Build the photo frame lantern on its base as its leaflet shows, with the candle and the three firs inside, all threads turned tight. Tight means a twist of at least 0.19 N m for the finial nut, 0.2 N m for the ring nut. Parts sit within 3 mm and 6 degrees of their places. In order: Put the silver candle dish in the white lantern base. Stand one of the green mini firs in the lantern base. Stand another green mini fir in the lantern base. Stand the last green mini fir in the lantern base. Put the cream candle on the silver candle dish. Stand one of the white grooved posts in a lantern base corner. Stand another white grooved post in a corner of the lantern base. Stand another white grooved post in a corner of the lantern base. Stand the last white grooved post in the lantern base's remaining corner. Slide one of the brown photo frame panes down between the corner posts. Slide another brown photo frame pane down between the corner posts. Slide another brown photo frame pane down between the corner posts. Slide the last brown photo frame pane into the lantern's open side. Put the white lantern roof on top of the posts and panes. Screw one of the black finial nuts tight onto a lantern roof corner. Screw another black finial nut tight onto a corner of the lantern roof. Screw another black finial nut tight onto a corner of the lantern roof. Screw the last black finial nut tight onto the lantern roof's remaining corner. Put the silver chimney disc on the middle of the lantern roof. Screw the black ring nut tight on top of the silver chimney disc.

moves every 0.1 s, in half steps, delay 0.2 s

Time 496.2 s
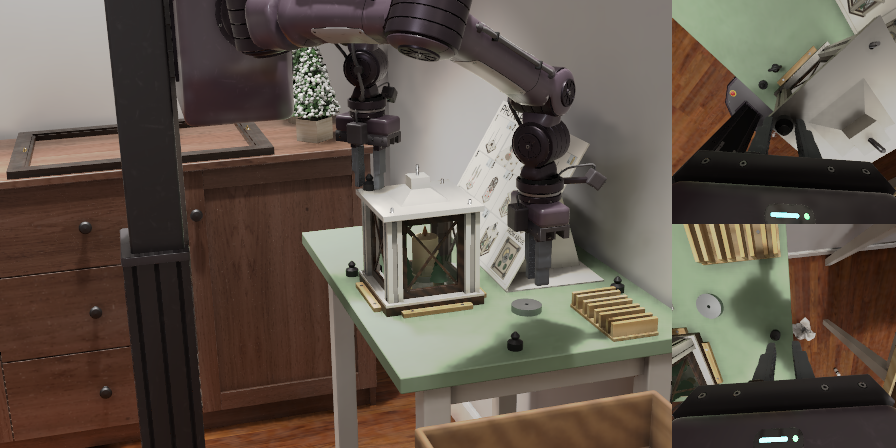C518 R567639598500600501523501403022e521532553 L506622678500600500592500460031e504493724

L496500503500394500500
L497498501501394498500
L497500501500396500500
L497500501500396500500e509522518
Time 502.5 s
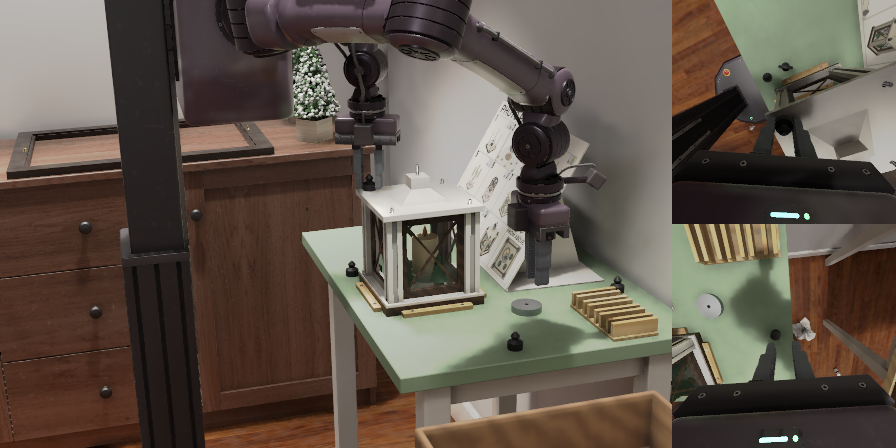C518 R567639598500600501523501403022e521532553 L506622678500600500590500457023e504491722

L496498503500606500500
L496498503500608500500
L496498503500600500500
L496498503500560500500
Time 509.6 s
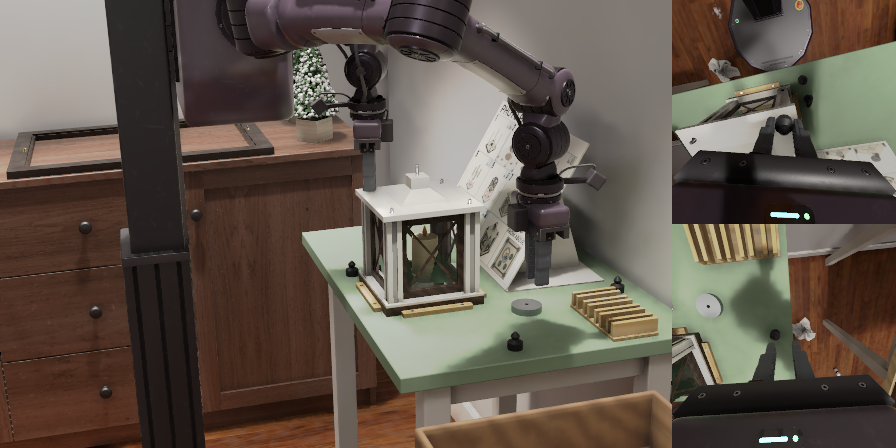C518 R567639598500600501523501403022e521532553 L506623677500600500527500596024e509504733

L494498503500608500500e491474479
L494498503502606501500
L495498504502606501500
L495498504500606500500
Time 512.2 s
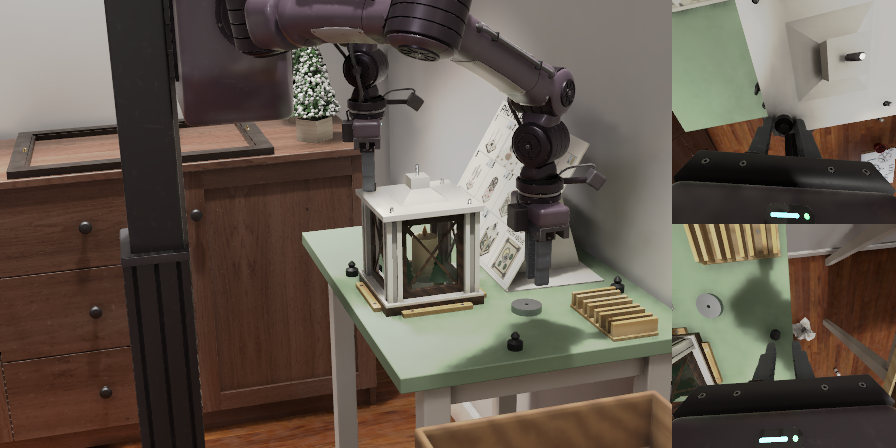C518 R567639598500600501523501403022e521532553 L506622678500600500502500400031e500487715

L497500501500396500500
L497500501500394500500
L499500502501392498500
L497500501501392498500e511520522
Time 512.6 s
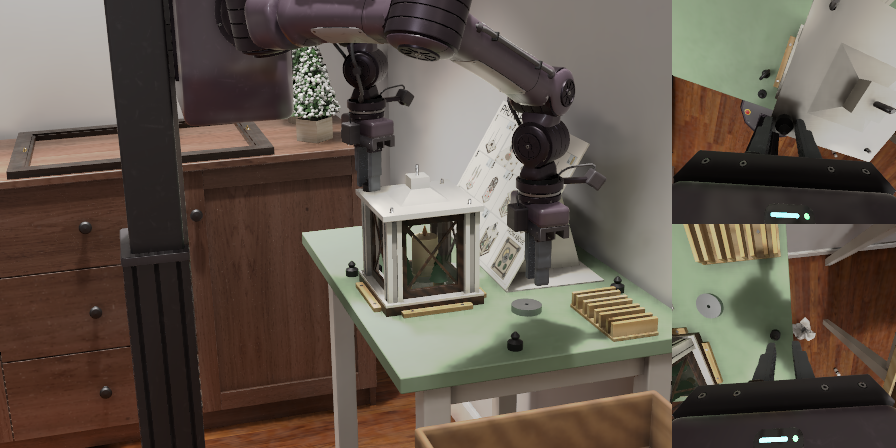C518 R567639598500600501523501403022e521532553 L506623678500600500566500425031e503491721

L496498500500394500500
L496498503500394500500
L498500504500394500500e512524524
L497500501500394500500
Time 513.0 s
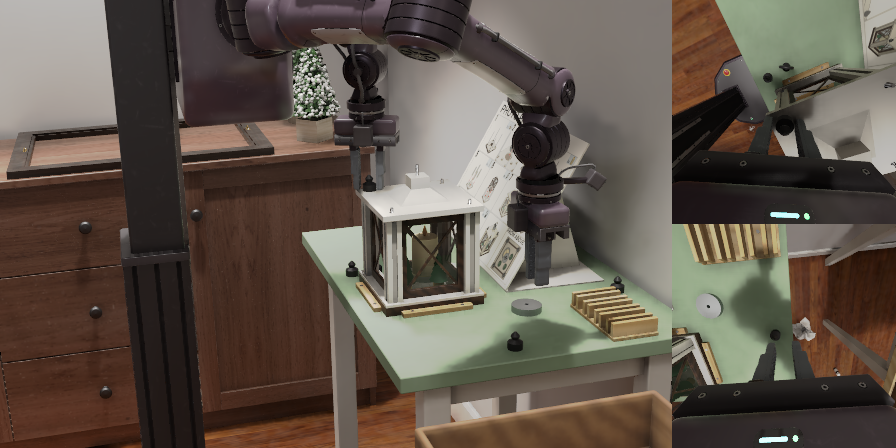C518 R567639598500600501523501403022e521533553 L506622678500600500600500497031e506496727

L497498501501394498500
L497498501501394498500e510524519
L497500501500394500500
L497500501500394500500e508524520
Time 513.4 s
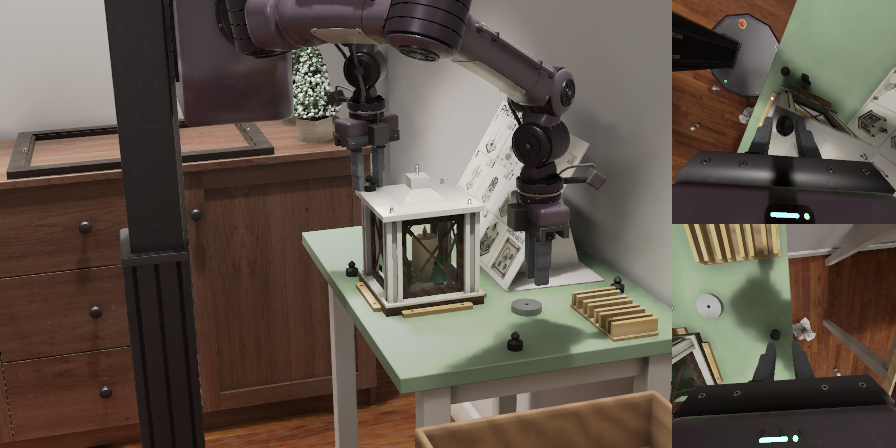C518 R567639599500600501523501403022e521532553 L506623678500600501570500571031e508501731

L499500502500394500500
L497498501501392498500
L497498501501392498500e506522514
L496500503500394500500
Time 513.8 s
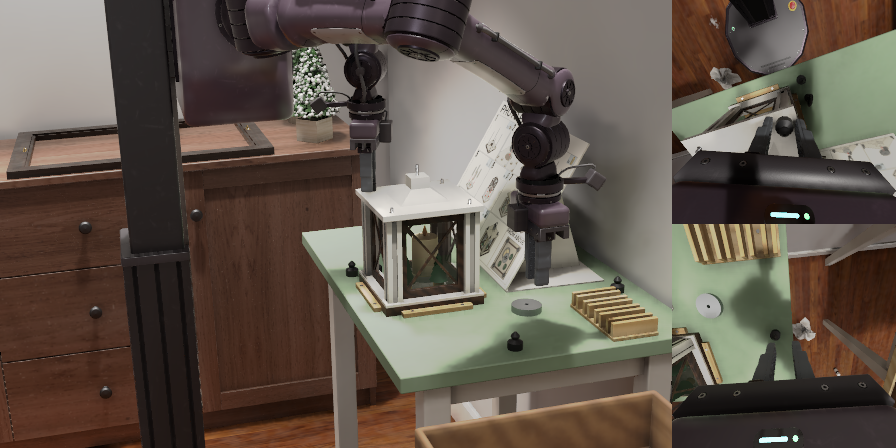C518 R567639598500600501523501403022e521532553 L506623678500600500496500600031e510507736

L497500501500394500500
L497500501500394500500e504524514
L497500501500394500500
L497498501500394500500
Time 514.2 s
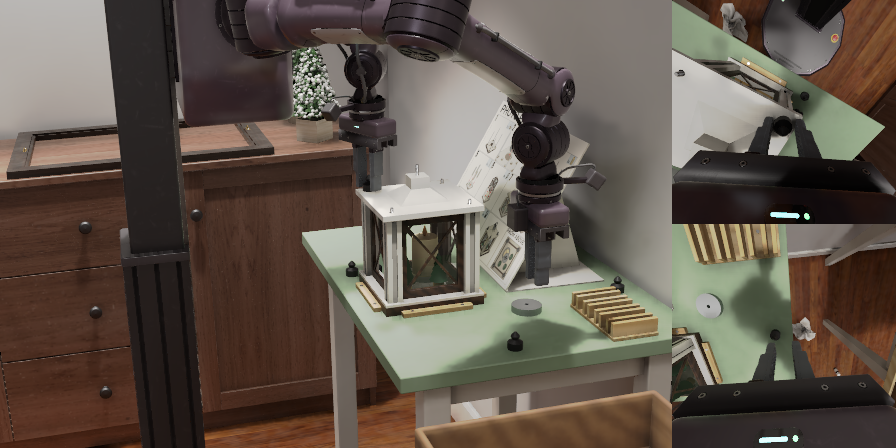C518 R567639598500600501523501403022e521533553 L506623678499600500424499565031e510512739

L496498503500394500500e502520510
L496500503501394498500
L497500501500394500500
L497500501500394500500
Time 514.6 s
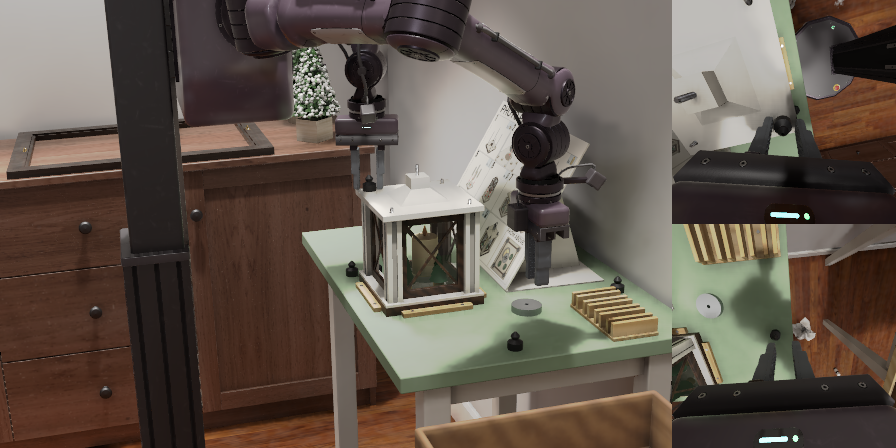C518 R567639599500600501523501403022e521532553 L506623678500600500401500489031e511517742

L498500504500394500500e501520507
L499498502500400500500
L497498501500438500500
hold
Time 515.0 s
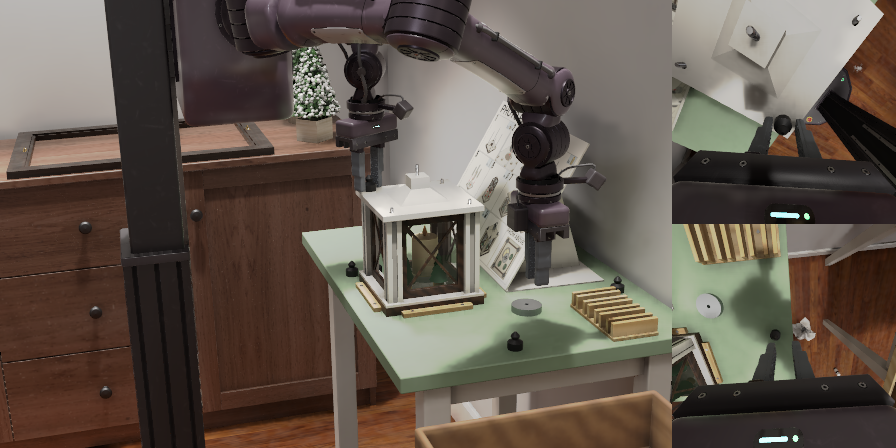C518 R567639599500600501523501403022e521532553 L506623678500600500439500420031e511523744

L497500501500498500500
L497500501500500500482
hold
hold
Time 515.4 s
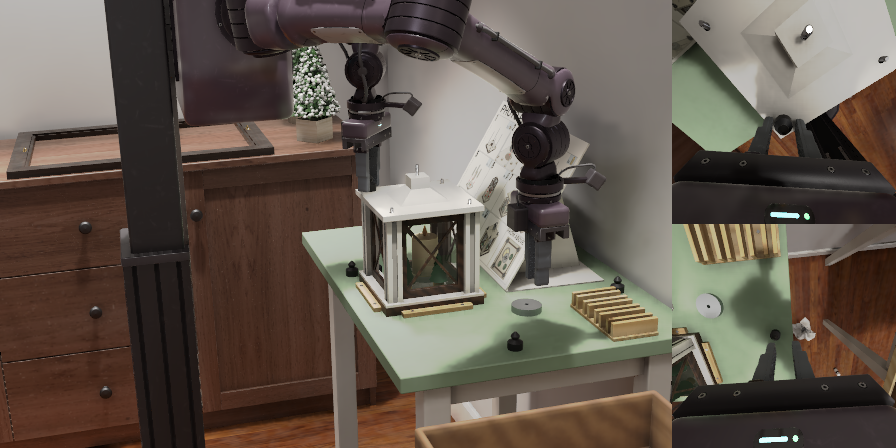C518 R567639598500600501523501403022e521532553 L506623678500600500455500411031e511523744

hold
hold
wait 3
L497498501500516500500
L497498501500538500500
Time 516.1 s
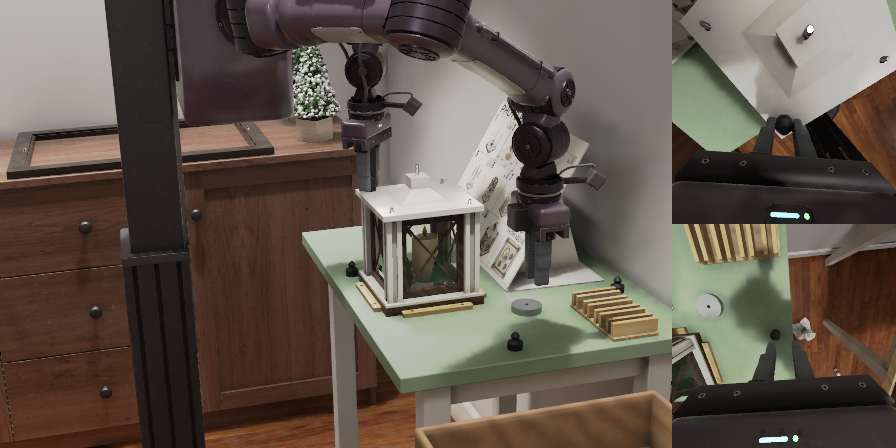C518 R567639599500600501523501403022e521532553 L506623678500600500455500411023e511523744

L497498501500568500500e499486497
L497498501500594500500
L496498500500604500500e498474490
L496498500500606500500
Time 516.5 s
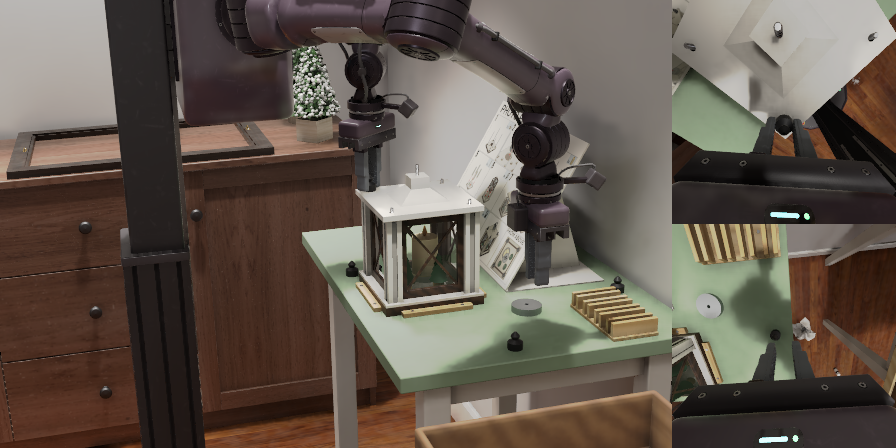C518 R567639599500600501523501403022e521532553 L506623678500600500424500435023e511521743

L496498500500606500500
L496498500499606502500e497474489
L496498500499608502500
L496498500500608500500
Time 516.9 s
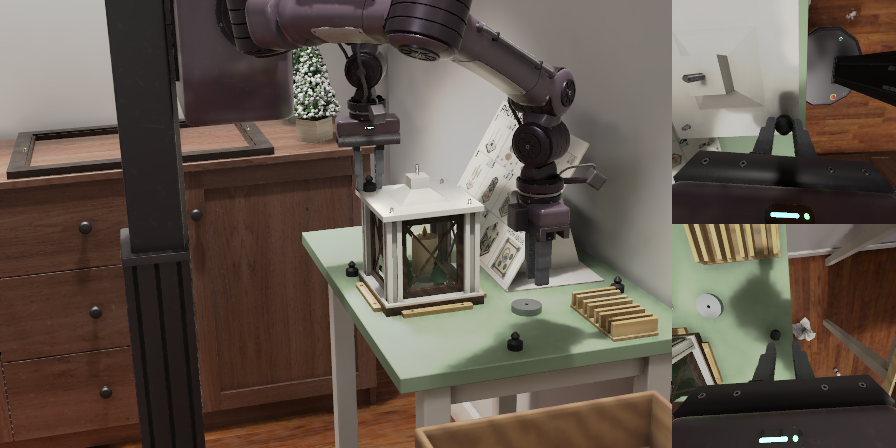C518 R567639599500600501523501403022e521532553 L506623678500600500401500510023e511515740

L494498499500606500500e497474485
L493498501500606500500
L493498501500608500500
L493498501500608500500e494476486
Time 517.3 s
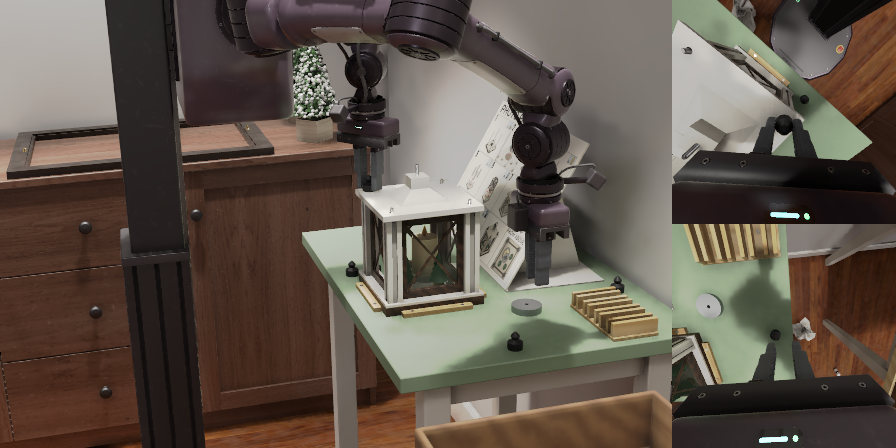C518 R567639599500600501523501403022e521532553 L506623678500600500440500580023e510510737

L493498501500606500500
L493498501500606500500e492474480
L495498502502606501500
L494498503502606501500
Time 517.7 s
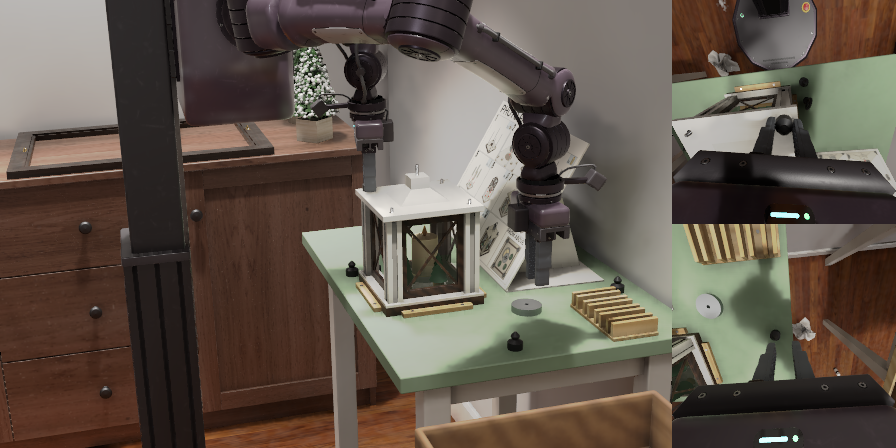C518 R567639598500600501523501403022e521532553 L506623678501600500517500599023e509504733

L494498503500608500500e491474479
L494498503500608500500
L494498503500606500500
L494498503500606500500
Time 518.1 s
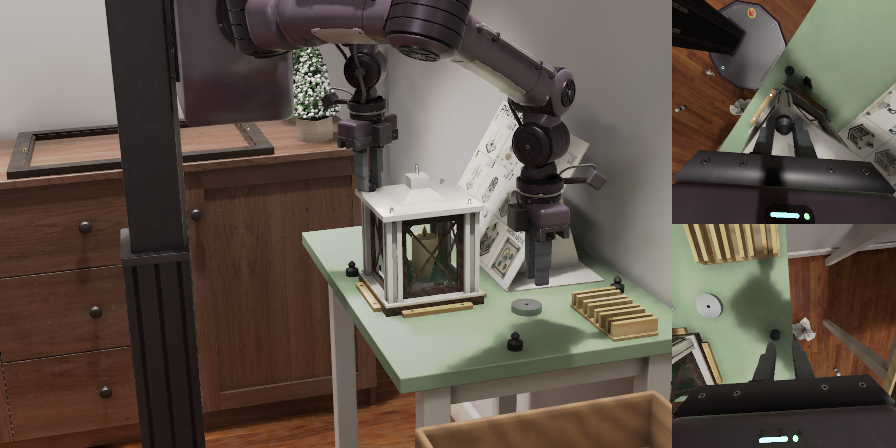C518 R567639598500600501523501403022e521532553 L506623677500600500584500554023e507498729

L495496504500608500500e487474473
L495496504500608500500
L495496504501606498500
L496496503501606498500
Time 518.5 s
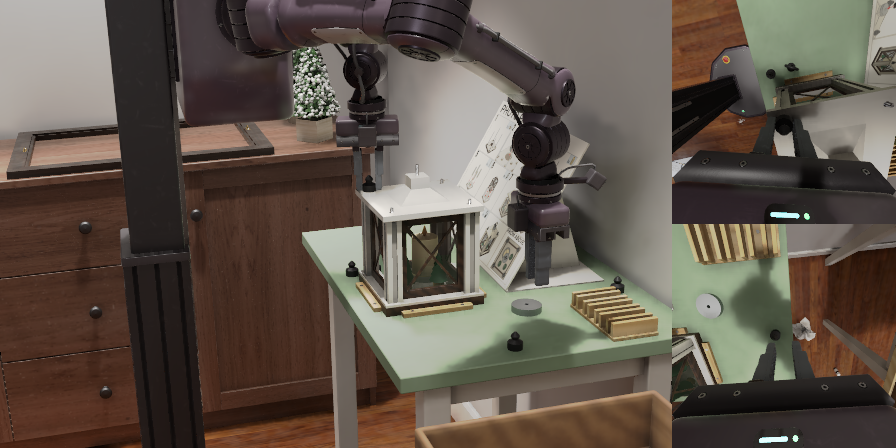C518 R567639598500600501523501403022e521532553 L506623677500600499597500475023e505493724

L496496503500606500500e485478469
L496496503500606500500
L496496503501606498500
L496496503501600498500
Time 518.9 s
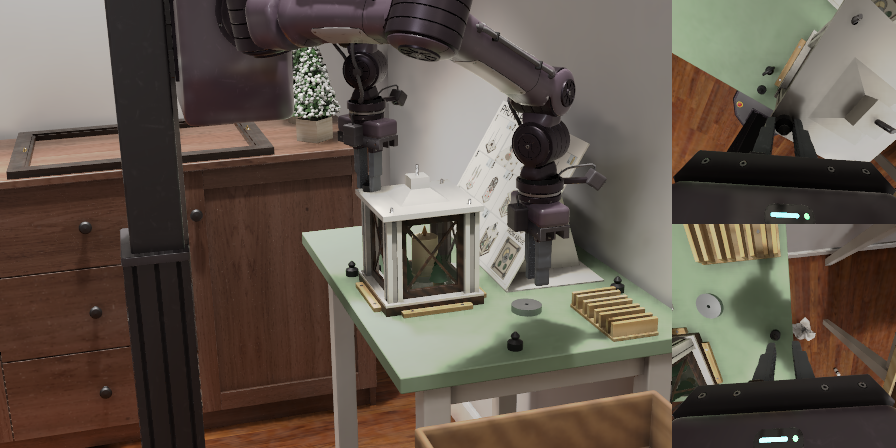C518 R567639599500600501523501403022e521532553 L506623677500600499549500413023e502489717

L496496503500562500500
hold
hold
L497496501500500500500
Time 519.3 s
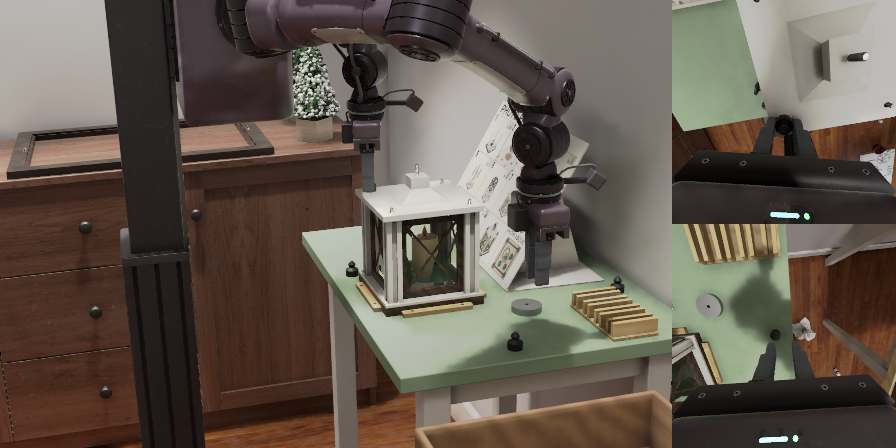C518 R567639598500600501523501403022e521532553 L506623678500600500493500400023e500487714

L497496501500500500510
L497496501500500500508
hold
hold
L498498504500496500500
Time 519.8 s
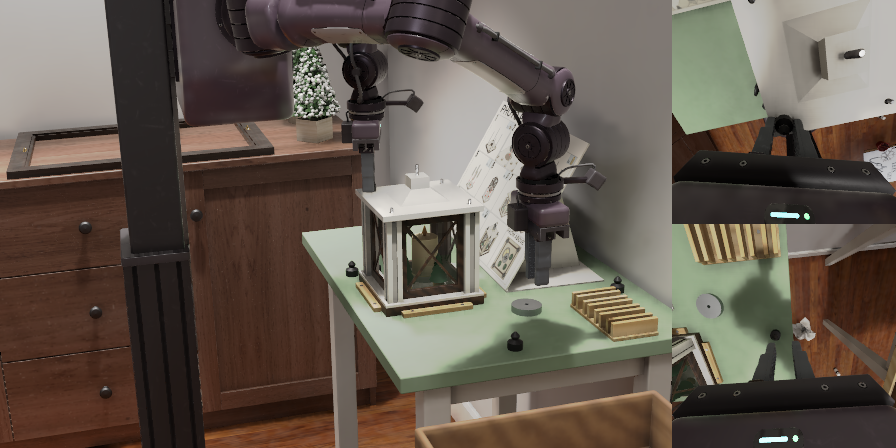C518 R567639599500600501523501403022e521532553 L506623678500600499492499400033e500486714

L498500504500484500500
L496502503500466500500
L497502501500434500500e510512512
L497500501500406500500
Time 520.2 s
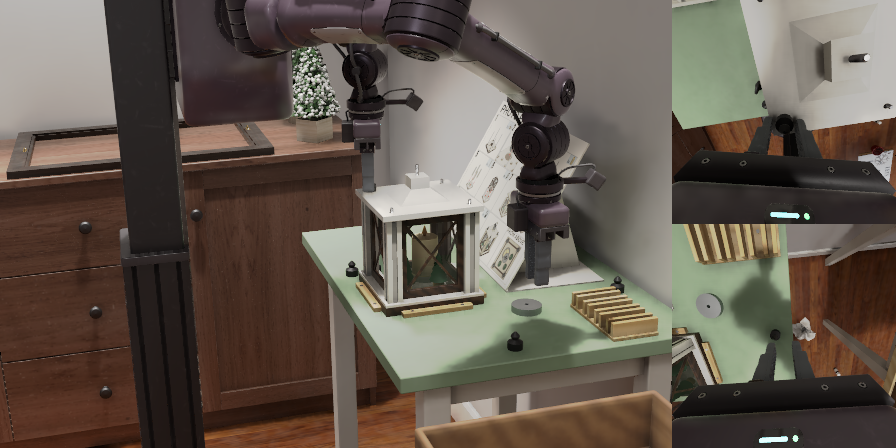C518 R567639598500600501523501403022e521532553 L506623678500600500506500400031e500487715

L497498501500394500500
L497498501500392500500
L497500501500394500500
L497500501500394500500e514522521
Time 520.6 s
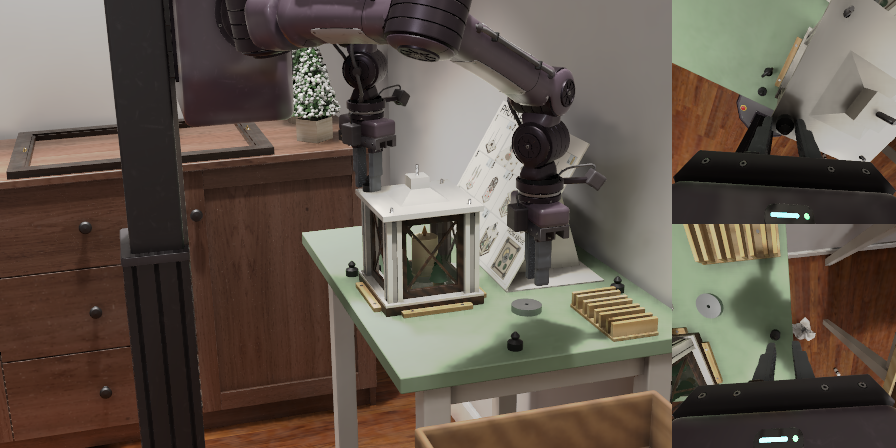C518 R567639598500600501523501403022e521532553 L506623678500600500574500433031e503491721

L497500501500392500500
L497498501501392498500
L496498503501392498500
L497500501500392500500e509522521
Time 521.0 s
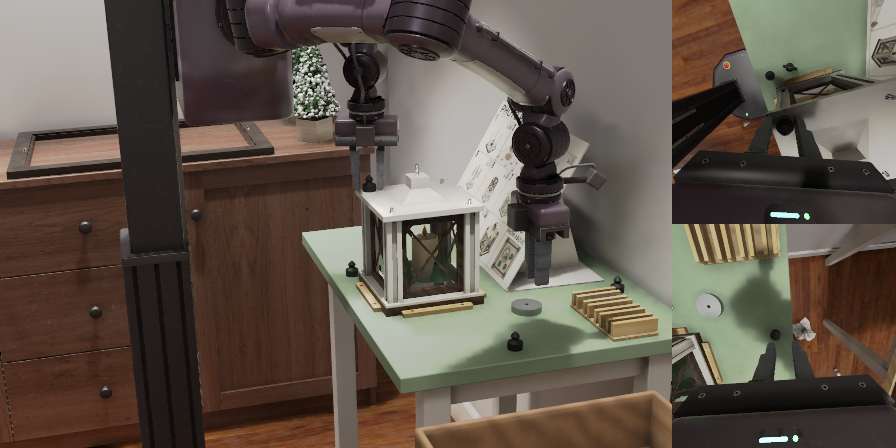C518 R567639598500600501523501403022e521532553 L506623678500600500600500508031e506496727

L497500501500394500500
L497498501500394500500
L496500503500392500500
L499500502500392500500e507524517
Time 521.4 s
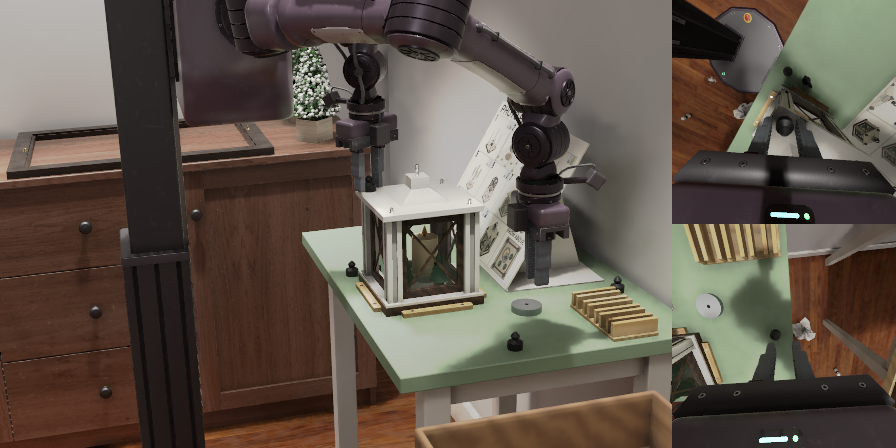C518 R567639598500600501523501403022e521532553 L505623678500600500562500579031e508502732

L499498502501394498500
L497498501501394498500
L496500500500392500500e507526517
L497500501500400500500
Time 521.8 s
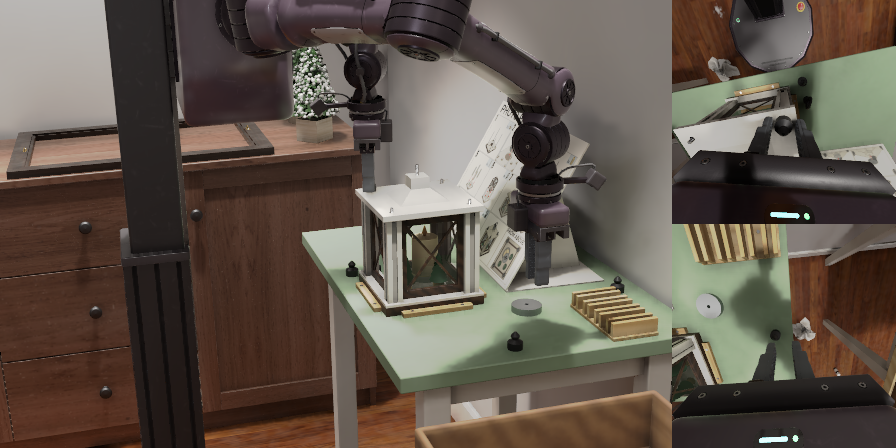C518 R567639598500600501523501403022e521532553 L505623678500600500484500599031e510508736

L499500502500438500500
hold
hold
L496498500500500500482
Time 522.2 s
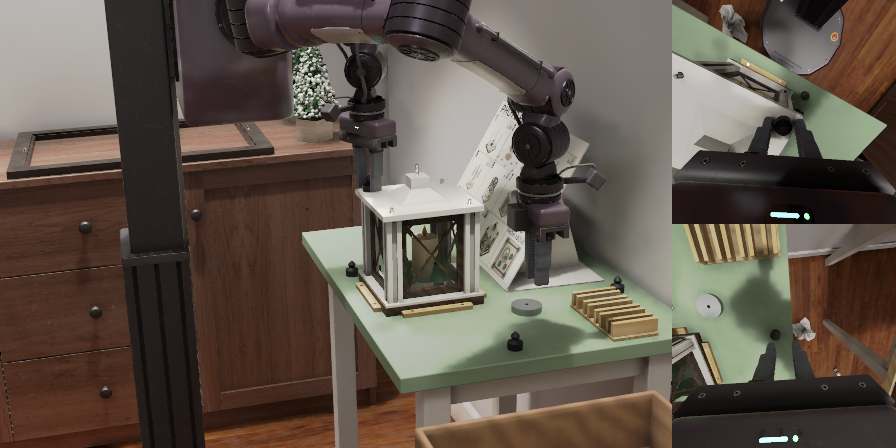C518 R567639599500600501523501403022e521532553 L506623678500600500440500580031e510511738

hold
hold
hold
hold
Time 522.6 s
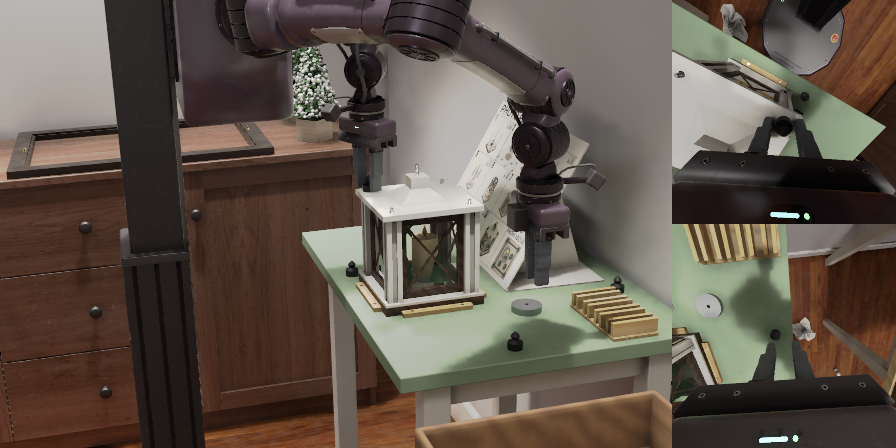C518 R567639598500600501523501403022e521532553 L505623678499600500439499580031e510511738

hold
hold
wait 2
L496500503500518500500
L496500503500538500500
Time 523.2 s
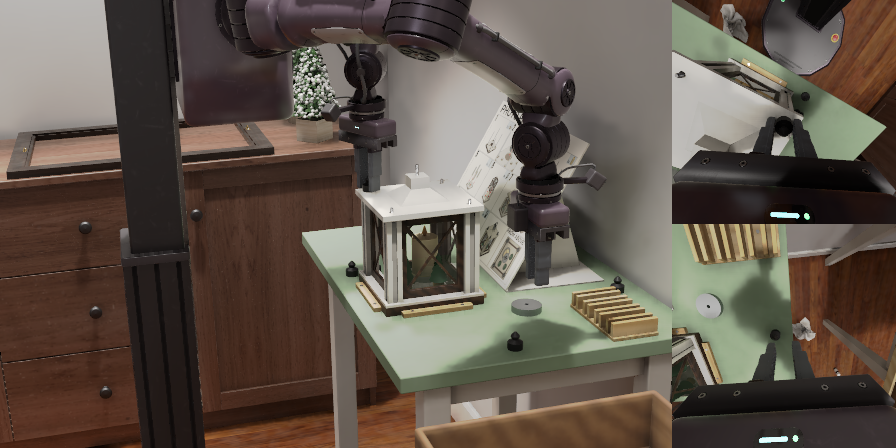C518 R567639598500600501523501403022e521532553 L506623677500600500440500580023e510511738

L496500503500564500500e498482487
L496500503500588500500
L496500503500598500500
L496500503500602500500e493476483
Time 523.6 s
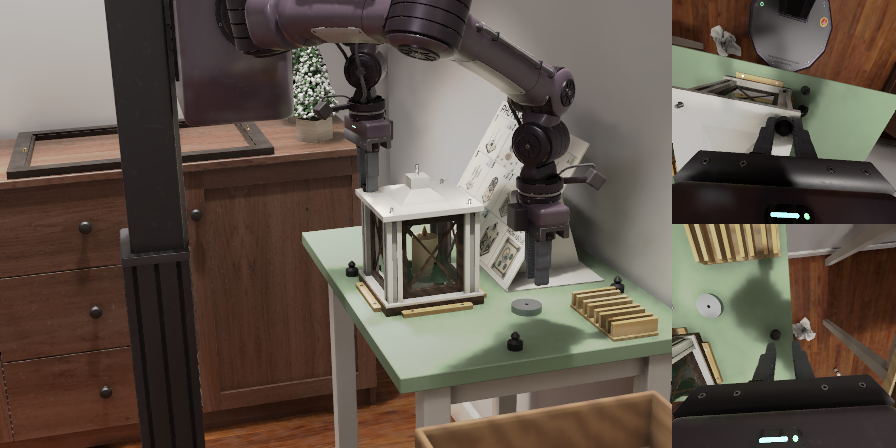C518 R567639599500600501523501403022e521532553 L506623678500600500483500598023e510507736

L497500501500602500500
L497500501500600500500
L497500501498600499500e492476480
L497498501498602499500
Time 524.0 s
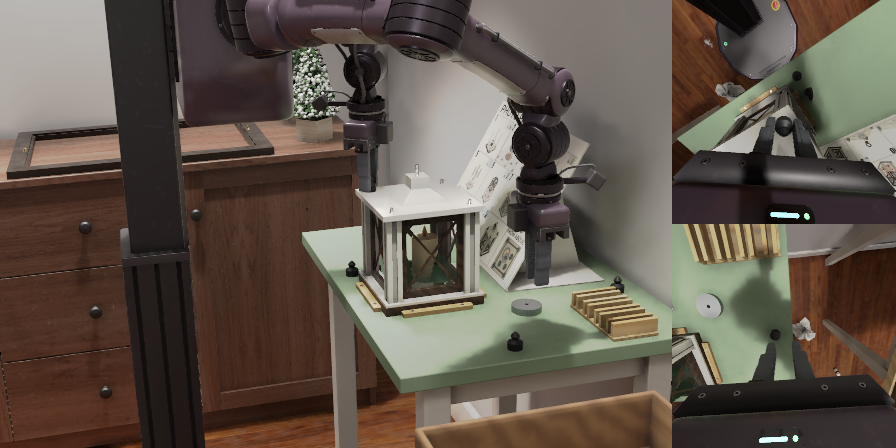C518 R567639599500600501523501403022e521533553 L506623678500600501556500583023e508502732

L496498500500602500500
L496498500500602500500
L496498500500602500500e491478475
L496498500500602500500
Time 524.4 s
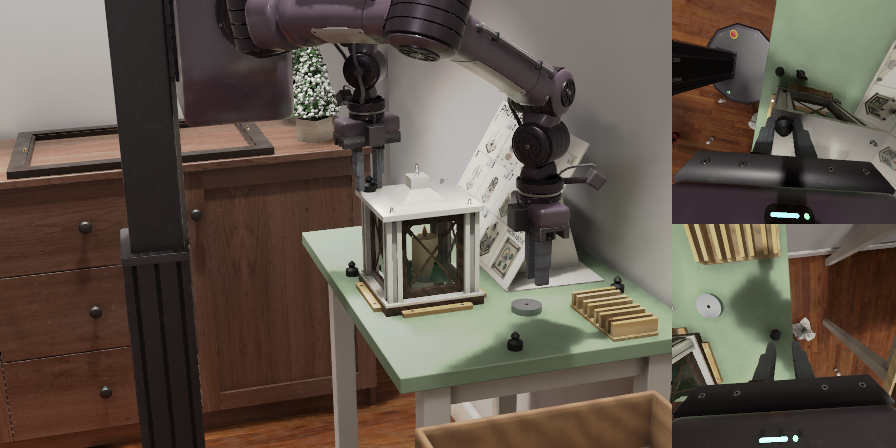C518 R567639599500600501523501403022e521532553 L506623678500600500598500519024e506497728

L494498499500602500500
L494498499500604500500e487478473
L495498502500604500500
L496498503500598500500
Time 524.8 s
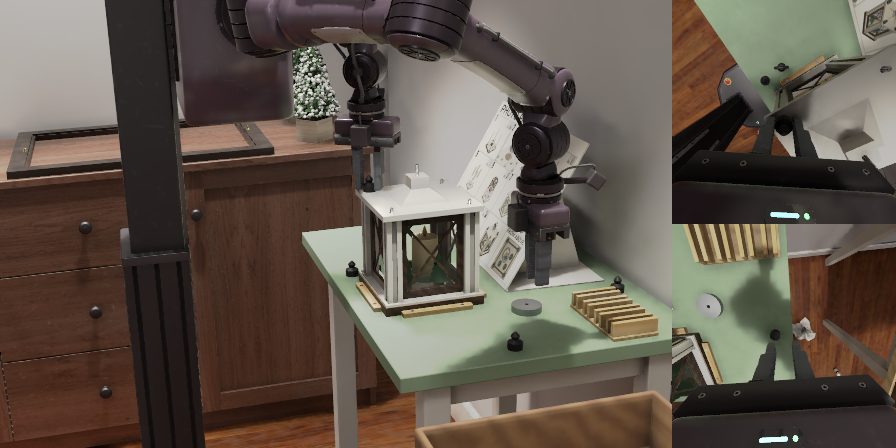C518 R567639598500600501523501403022e521532553 L506623677500600500584500445024e504492722

L496498503500576500500
L496498503500552500500
L498498504500526500500
hold
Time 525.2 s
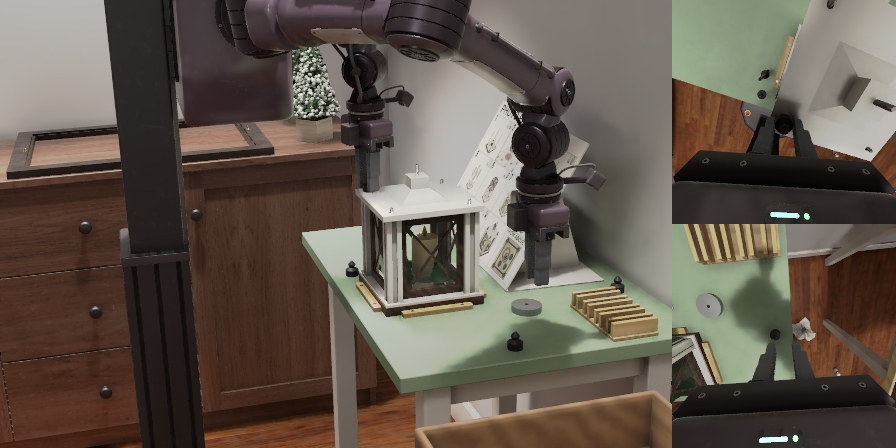C518 R567639598500600501523501403022e521532553 L506623677500600500540500409024e502489718

L496500503500502500500
hold
L496500503500504500500
L496500503500516500500
L496500503500530500500e495494484
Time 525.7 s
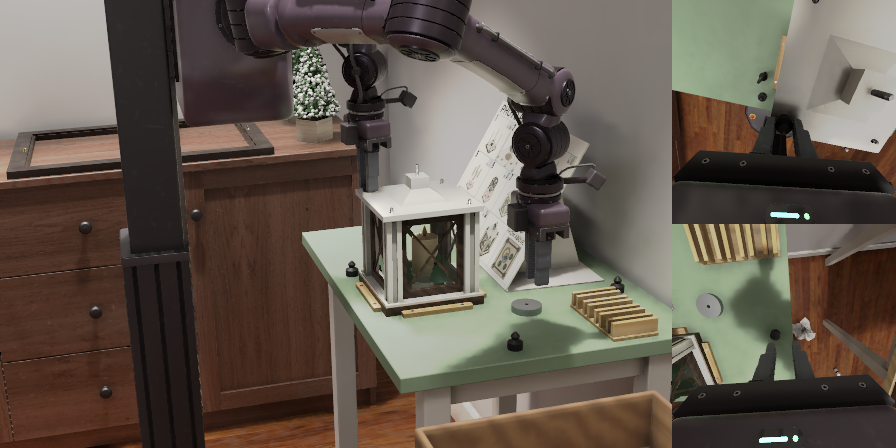C518 R567639598500600501523501403022e521532553 L506623677500600500537500407024e502489718

L496498503500528500500
L496498503500522500500
L496498503500526500500
L498498504500532500500
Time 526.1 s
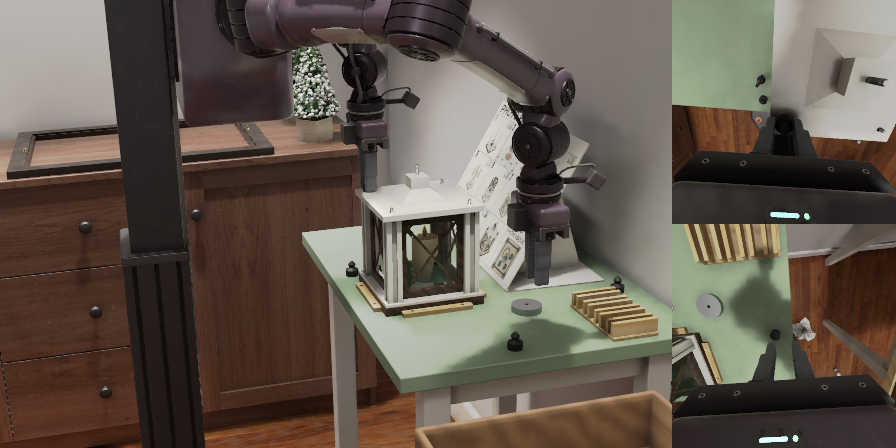C518 R567639598500600501523501403022e521532553 L505623678500600499520499402023e501487716

L499498502500522500500
hold
hold
L497500501500504500515
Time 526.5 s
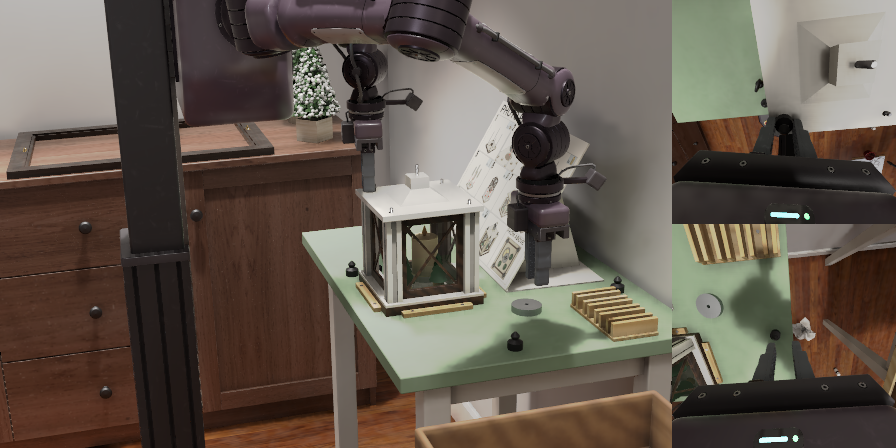C518 R567639599500600501523501403022e521532553 L505623678500600500504500400023e500487715

hold
hold
hold
L497496501
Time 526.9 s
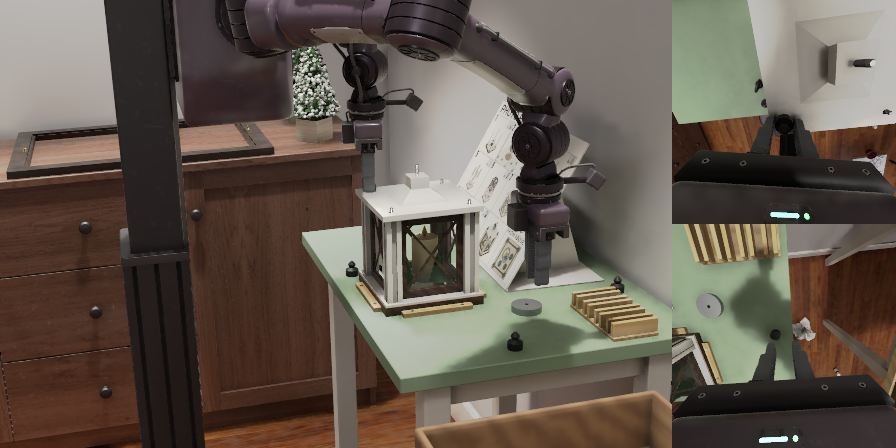C518 R567639599500600501523501403022e521532553 L505623678500600500503500400038e500487714

L497480501
L496464503
L494450508501500498500
L491446513500498496500
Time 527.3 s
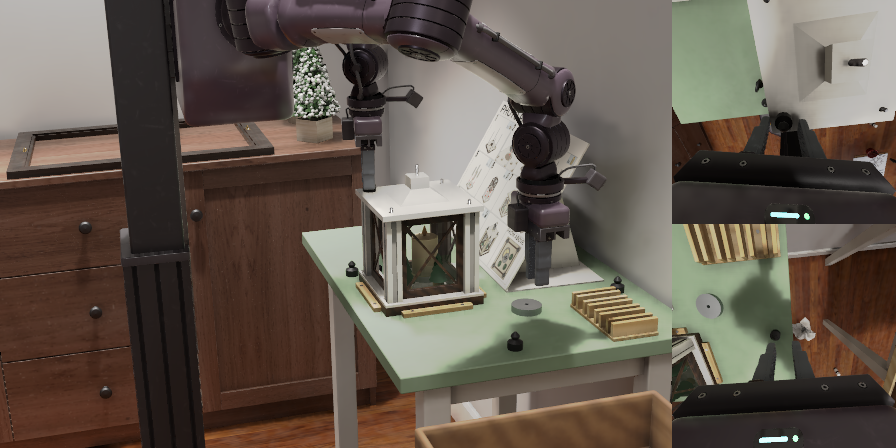C518 R567639598500600501523501403022e521532553 L506619678500600500503500400038e498484716

L490460519500490487500
L490480524501478480497
L490492519504454480500
L493498517505432482500e501498473
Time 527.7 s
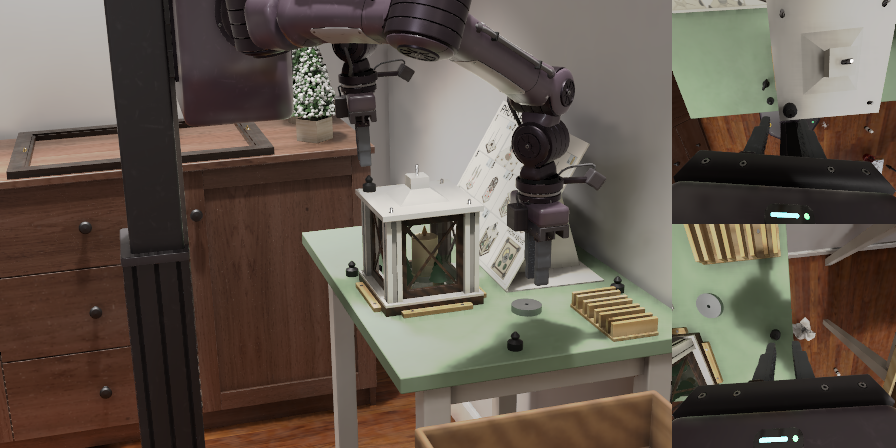C518 R567639599500600501523501403022e521532553 L504610681509600501511500401038e490477721

L493500517505422487500e505504469
L492500516506420489500e510508472
L491500513506420492500e516512474
L491502513505420494500e517516480
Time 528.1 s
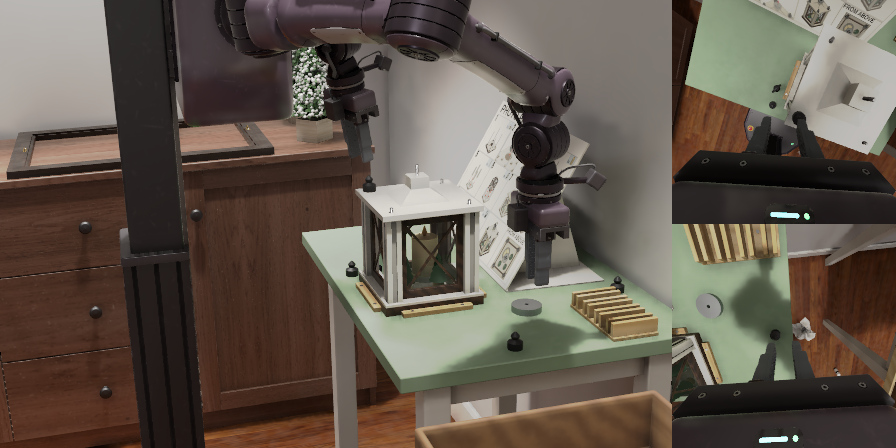C518 R567639598500600501523501403022e521532553 L503610685516598513563500422035e490477715

L489502512507418495500
L489502512506418497500
L489502512505420498500
L487502511507420499500
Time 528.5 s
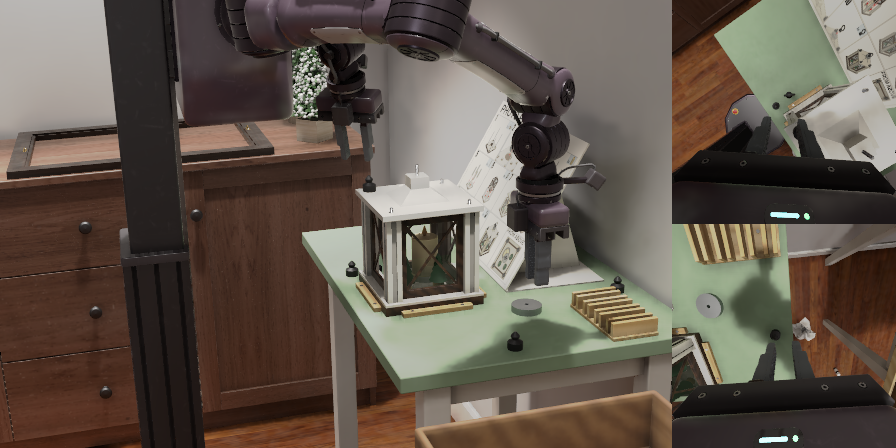C518 R567639598500600501523501403022e521532553 L501611687507596525596500474035e495481712

L486502509506418501500
L487502507504418500500e520522526
L488502505504420500500
L486502504504420502500
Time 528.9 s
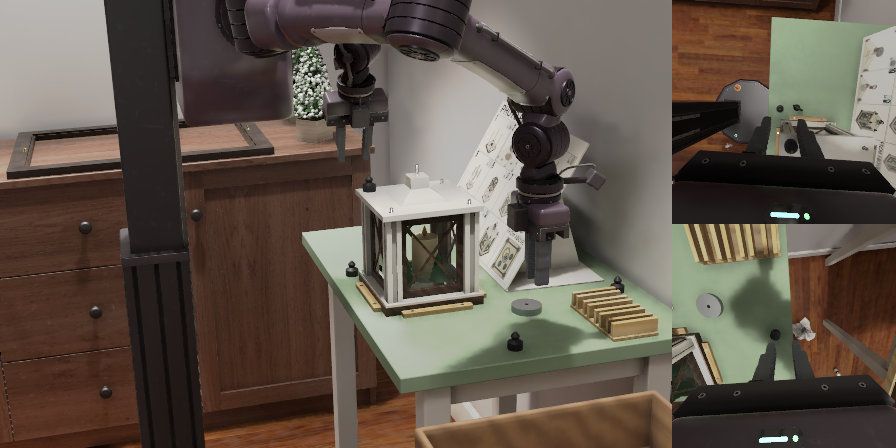C518 R567639598500600501523501403022e521532553 L499611689489595529593500536035e500486717

L486504504503420504500
L489504503502420501500
L490504502502420501500
L491504500501420503500e499530570
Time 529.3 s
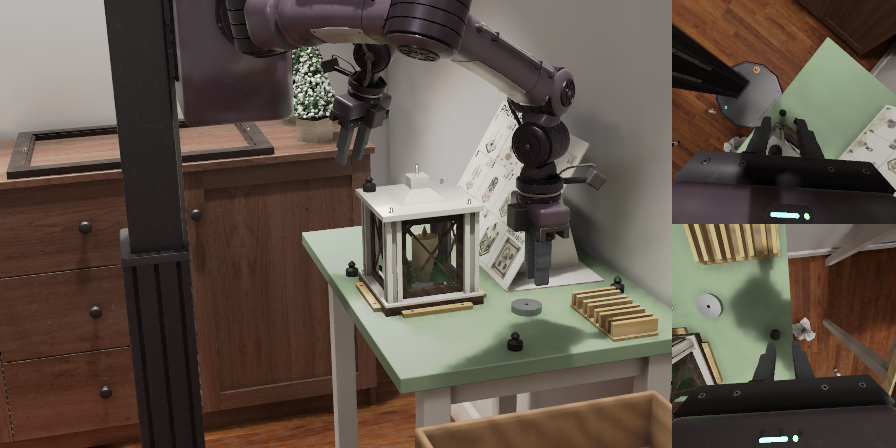C518 R567639598500600501523501403022e521532553 L497612689472594519555500583035e503493730

L492504498500420500500e491528572
L492504498500420500500e485532576
L494506499500418500500e480534577
L496506500500418500500
